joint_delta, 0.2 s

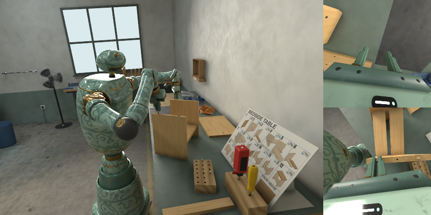R joints 86 43 -48 128 143 -120 -137, 376 -113 1115, 5 42 -91, 99 -13 0, 6. L joints 93 73 -76 113 135 -123 98, 427 372 1012, -1 -1 -100, -28 96 0, 50. Torso joints 301. Base. Camera 575 -1039 1443, -18 93 -32, 98 17 -7

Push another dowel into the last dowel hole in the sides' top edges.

R492500500502492501498494 L500500500499500500499500 B500500500
